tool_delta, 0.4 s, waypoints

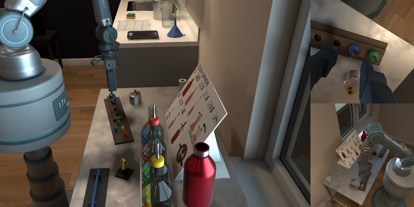R -219 590 1217, -1 100 -1, -26 1 96, 45. Base. Camera 707, -1 50 87, 100 1 0

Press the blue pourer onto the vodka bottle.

R499496517500500500500 B500500500
